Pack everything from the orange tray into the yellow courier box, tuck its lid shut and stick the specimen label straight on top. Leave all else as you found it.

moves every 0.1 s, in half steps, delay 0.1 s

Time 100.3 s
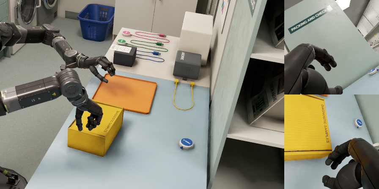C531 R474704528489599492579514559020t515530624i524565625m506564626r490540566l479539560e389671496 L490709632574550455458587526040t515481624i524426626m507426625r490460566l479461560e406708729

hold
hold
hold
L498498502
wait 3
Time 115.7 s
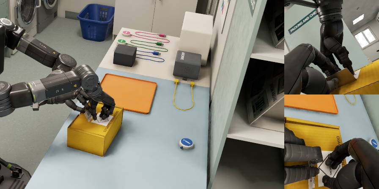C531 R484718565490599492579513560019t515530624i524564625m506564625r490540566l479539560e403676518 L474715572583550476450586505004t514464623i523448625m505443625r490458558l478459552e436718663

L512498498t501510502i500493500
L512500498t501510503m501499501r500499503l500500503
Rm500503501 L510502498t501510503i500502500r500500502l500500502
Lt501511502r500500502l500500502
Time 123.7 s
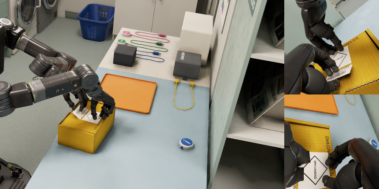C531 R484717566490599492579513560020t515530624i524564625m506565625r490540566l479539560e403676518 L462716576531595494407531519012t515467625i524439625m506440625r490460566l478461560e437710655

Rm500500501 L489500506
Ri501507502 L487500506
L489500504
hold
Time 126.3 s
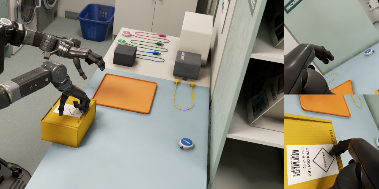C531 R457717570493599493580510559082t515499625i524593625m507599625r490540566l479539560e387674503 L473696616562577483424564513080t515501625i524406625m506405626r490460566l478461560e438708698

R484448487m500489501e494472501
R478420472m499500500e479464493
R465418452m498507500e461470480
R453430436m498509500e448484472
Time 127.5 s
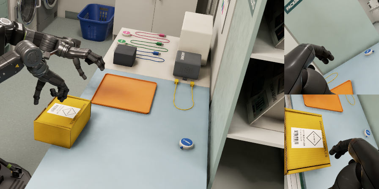C531 R439691546490599492580513559080t515499625i524594626m506594625r490540566l479539560e367668494 L473696615562577483424564513080t515501625i524406625m506405626r490460566l478461560e438708698

hold
L494498501
L477506493503506505500
L456518483506512513500
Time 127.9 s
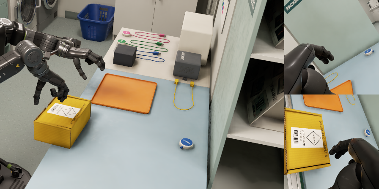C531 R439691546489599492579514559080t515499625i524594626m506594625r490540566l479539560e367668494 L473696616562577483424564513080t515501625i524406625m506405626r490460566l478461560e438708698

L431528474511520520500
L416534467513524524500
L407538462514528526500e506506458
L407540460514528528500e505506452
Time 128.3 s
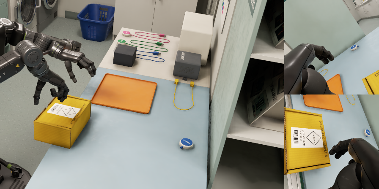C531 R439691546489599492579514559080t515499625i524594626m506594625r490540566l479539560e367668494 L461701611551584482420554526080t515501625i524406625m506405626r490460566l478461560e439709693

L411544460514524526500e504510448
L420546464513520524500e503504452
L448552472510504518500e503496464
L477554480506490511500e502500472
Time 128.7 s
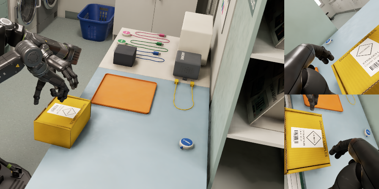C531 R439691546489599492579514559080t515499625i524594626m506594625r490540566l479539560e367668494 L443710602532593483418536544080t515501625i524406625m506405626r490460566l478461560e440711684

L500548486
L509538491
L515526494
L514520498
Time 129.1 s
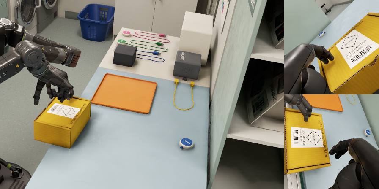C531 R439691546489599492579514559080t515499625i524594626m506594625r490540566l479539560e367668494 L441720599528595487414531541080t515501625i524406625m506405626r490460566l478461560e440712681

L517510496
R502500502 L519504497500498500500
R519508507 L527504494
R541518512500498500500 L536504491500498500500t500499500
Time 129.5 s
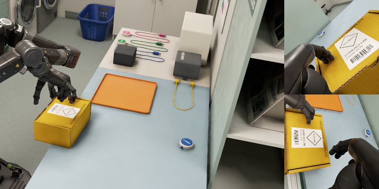C531 R439691546489599492579514559080t515499625i524594626m506594625r490540566l479539560e367668494 L445723598528595487414531541082t515502625i524406625m507405625r490460566l478461560e439713682

R556524518500494500500 L546504489500496502500t500497500i500502500m500502500
R562526521500494500500 L555502486500496502500t500492501i500504500m500505500r500500498l501500498
R564528520500494500500 L559502483500496502500t500488501i499505500m499507500r500500497e504490499
R564528520500494500500 L561502483t501491501i500503501m499505501l501500497
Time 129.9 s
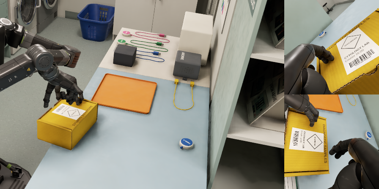C531 R448695549489599492578514561080t515499625i524594626m506594625r490540566l479539560e375668497 L453723595529595487413531539080t515501624i524408625m507405625r490460566l479461560e439713682

R564528520500494500500 L563502483500496500500t501494501i500501501m499504501r500500497
R564526522500494498500 L563502483500496502500t501497500m500503500r500500497l500500498
R564528520498496498500e550504534 L559502484500494502500t501498500i500500499m500503500l500500498
R564526520498494498500e545502535 L555502486t501494501i500502500m500505500r500499498l500499498
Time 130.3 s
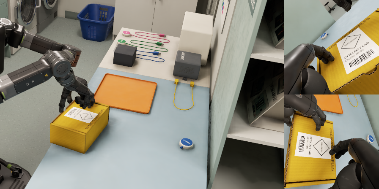C531 R461701553489599491575514564080t515499625i524594626m506594625r490540566l479539560e385670503 L465723591529595488413532537079t514500625i524408626m507405625r490460562l479461556e440711681

R564528520 L546502489r500499498l500499498e498504484
R562526519500494500500 L538502491500498502500t501494501r500499498l500499498
R554524518500496500500 L523504493t501496500m499503500
R544518515500496498500 L515504496500498500500t501494500m499504500
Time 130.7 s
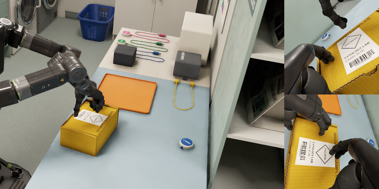C531 R474707556489599490573514567080t515499625i524594626m506594625r490540566l479539560e395671510 L474723588529595488412531535078t514500625i524409626m507406625r490459559l478459554e440711678

R527510510 L506504499i500502500
Lt501495501
L500502502t501497501i500501500m500502501r500500501l500500501
Lt501498500r500500502l501501502
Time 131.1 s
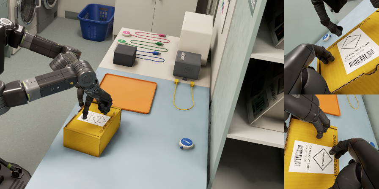C531 R480710558490599491572514568080t515499625i524594626m506594625r490540566l479539560e400673515 L476723588530595488412532535078t514500624i524409626m506406624r490459559l478459553e440711677

Lr500500503
Lt501498500i499500500l501501502
Lr500500502l500500502
R500498502 Lt500499501m500501501r500501502l500500502
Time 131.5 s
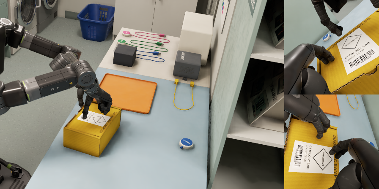C531 R480710558490599491572514568080t515499625i524594626m506594625r490540566l479539560e400673515 L476723588530595488412532535079t515501624i523408626m506406625r490459562l479460556e440711677

Lt500499500
Lr500500502l500500501
Lt500497500m500501500
Lt500498500
hold
R496504501 L500504502
R492514499
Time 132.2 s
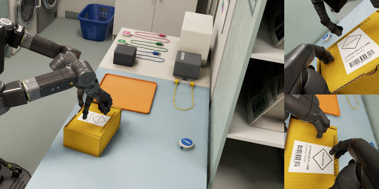C531 R480710558490599491572514568080t515499625i524594626m506594625r490540566l479539560e400673515 L476723588530595488412532535079t515501624i523408626m507406625r490459564l479460558e440711677

R490526499
R488532500 Ll500500501
R485530506
R485524508
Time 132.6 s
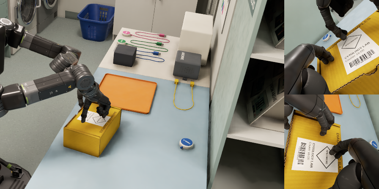C531 R479714557490599490572514568080t515499625i524594626m506594625r490540566l479539560e398675513 L476723588530595488412532534079t515501624i523408626m507406625r490459564l479460558e440711677

R483514508
R479508507 Lt500499501
R470506510m501500501e484496485
R466506513
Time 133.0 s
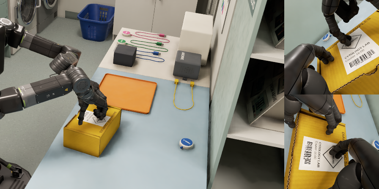C531 R476717559491599491572513568080t515499625i524594626m505594624r490540566l479539560e396677511 L476723588530595488412532534079t515501624i523408626m507406625r490459565l478460559e440711677

R461506514
R459506516 Lt501494500i500502500m500503501l501500499
R459506516m502500501 Lt501491500i500503500m500504500r500500497l501500498
R461506514 Lt501491500i500503500
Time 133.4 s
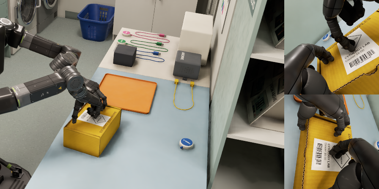C531 R470717561492599491572512568080t515499625i524594626m505595625r490540566l479539560e392676507 L476723588530595488412532534079t515501625i523409626m507406625r490459565l479460558e440711677

R464506513 Lt500494500i500502500l500500498
R468506511 L500504502t500496501i500501500m500503501r500500497l500500498
R476504509m501499501 Lt500497501m500502501r500499498
R487504506 Li501500500r500500499
